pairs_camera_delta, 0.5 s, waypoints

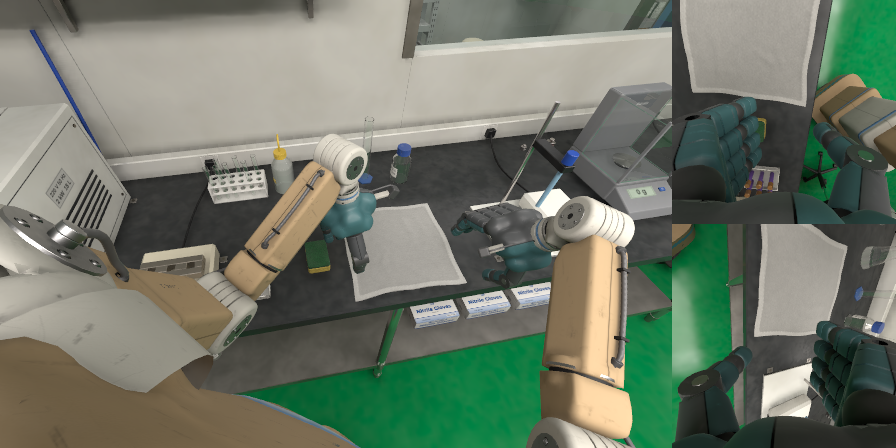R 342 57 727, -16 21 96, -25 -95 16, 91, tips 0 -61 181, 43 55 184, 14 55 184, -14 55 184, -43 55 184. L 35 52 754, 10 62 78, 29 73 -62, 81, tips 0 58 181, 43 -49 184, 14 -49 184, -14 -49 184, -43 -49 184. Camera 778, 0 -66 -75

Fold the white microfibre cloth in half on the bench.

R: position x=-3 y=+5 z=+17 rotation rx=+4.8 ry=-0.6 rz=+7.2 grip=-10 thumb thumb_x=+0 thumb_y=+7 thumb_z=+0 index index_x=+0 index_y=-5 index_z=+0 middle middle_x=+0 middle_y=-5 middle_z=+0 ring ring_x=+0 ring_y=-5 ring_z=+0 little little_x=+0 little_y=-5 little_z=+0 | L: position x=+40 y=+22 z=-1 rotation rx=+1.5 ry=+4.3 rz=+6.2 grip=-33 thumb thumb_x=+0 thumb_y=-20 thumb_z=+0 index index_x=+0 index_y=+15 index_z=+0 middle middle_x=+0 middle_y=+15 middle_z=+0 ring ring_x=+0 ring_y=+15 ring_z=+0 little little_x=+0 little_y=+15 little_z=+0
